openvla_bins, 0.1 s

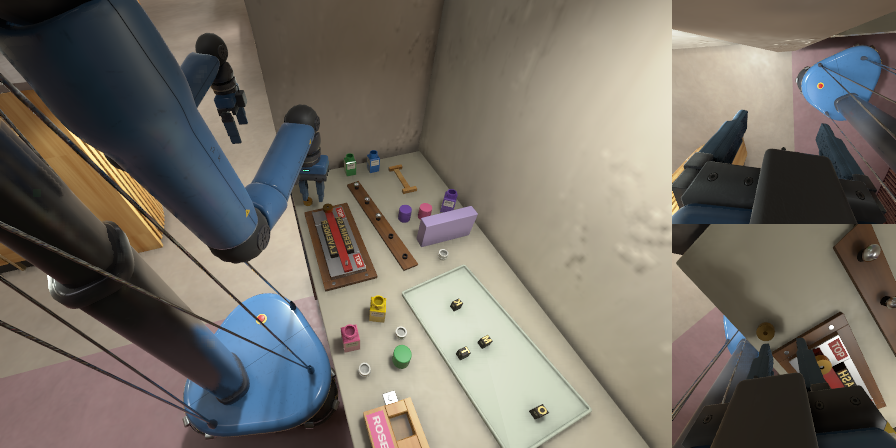R -63 -80 841, 6 66 75, 99 8 -15, 34. L -296 -289 922, 6 65 76, 1 76 -65, 94. Base. Camera 629, -6 -66 -75

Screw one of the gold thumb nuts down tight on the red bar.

126 131 135 127 120 120 92 128 128 128 128 128 128 255 128 128 128
